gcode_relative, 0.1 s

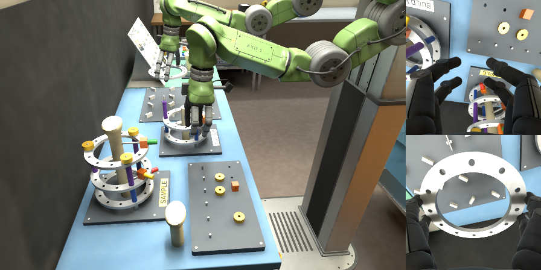R 581 -245 163, 14 -4 -99, 27 96 0, 126, tips 18 -81 142, 18 81 142, -18 81 142, -18 -81 143. L 491 171 146, 10 0 -99, -16 99 -1, 38, tips 18 27 147, 18 -27 147, -18 -27 147, -18 27 146. Base. Camera 524 857 564, -6 -84 -54, -100 8 0

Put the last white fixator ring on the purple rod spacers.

T1 G91 G1 X-5.4 Y21.6 Z5.0 A0.0 B0.4 C1.5 S126.1
T2 G91 G1 X-10.5 Y15.3 Z-13.7 A0.2 B0.8 C1.0 S37.5
